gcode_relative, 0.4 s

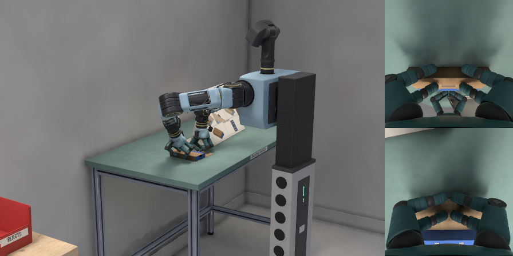R 423 21 853, 0 5 -100, -100 -7 0, 2, tips 19 -9 109, 19 9 109, -19 10 109, -19 -9 109. L 411 178 876, 4 -43 -90, 100 7 1, 37, tips 19 27 111, 19 -27 111, -19 -26 110, -19 26 110. Base. Camera -1290 2094 1684, 63 -74 -25, -76 -65 -1

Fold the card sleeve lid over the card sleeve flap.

T1 G91 G1 X-0.5 Y2.6 Z1.6 A-4.0 B-0.4 C0.3 S3.6
T1 M100 (middle) 0.0 -0.9 0.3
T2 G91 G1 X-0.1 Y-0.8 Z0.2
T2 M100 (middle) 0.0 -1.0 1.0
